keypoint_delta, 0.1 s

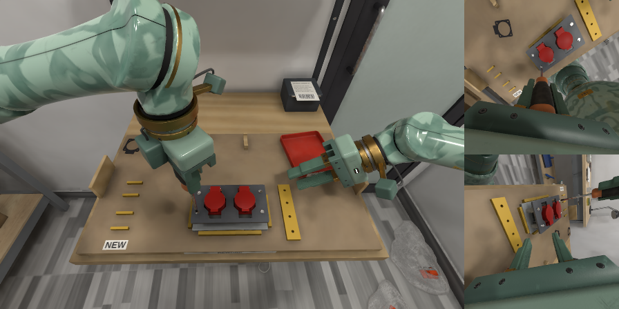R 141 379 251, -82 57 -1, -57 -82 -1, 42. L -75 294 196, -1 100 0, 65 0 -76, 30. Base. Head 0 50. Camera 501, 0 77 64, 100 0 0

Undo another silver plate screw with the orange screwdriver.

R500500500 L500504500474500519527500482 B500500500
